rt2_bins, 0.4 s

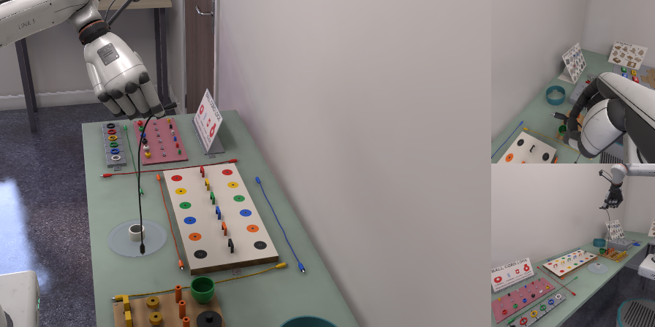R 486 181 442, 46 4 -89, 9 -100 0, 0, tips 25 56 155, 27 74 157, 9 64 89, -14 61 80, -31 60 73. Base. Camera 350 -898 1002, 25 81 -53, 96 -27 4

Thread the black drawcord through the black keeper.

0 57 136 125 128 129 117 255 128 128 128 128 128 128 128 128 128 128 128 128 128 128 128 128 128 128
